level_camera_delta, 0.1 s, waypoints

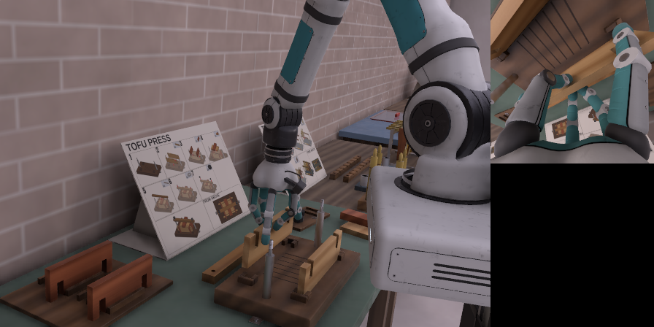R 89 433 1091, -1 100 0, -88 -1 47, 9, tips 0 -13 145, 90 -29 145, 7 11 145, -7 11 145, -90 -29 145. Base. Camera 563, 2 26 96, 100 -7 0

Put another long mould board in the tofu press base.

R505511501500500499501t500528478i502499499m491477484r509476483l500500500 B501500500
